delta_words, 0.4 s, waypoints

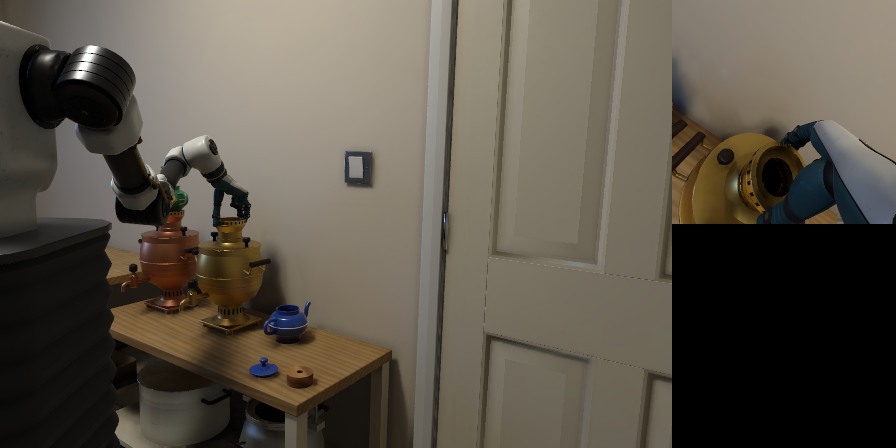R -300 211 1457, 0 100 1, 60 -1 80, 84, tips 14 -4 125, 24 96 126, 6 96 126, -10 43 56, -22 41 51. Base. Camera 525, 0 15 99, 100 -2 0

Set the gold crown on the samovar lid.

R right 9 up 15 near 6 tipaway 0 open 12t500492498i500509498m500511500r500497505l500497504 B500500500
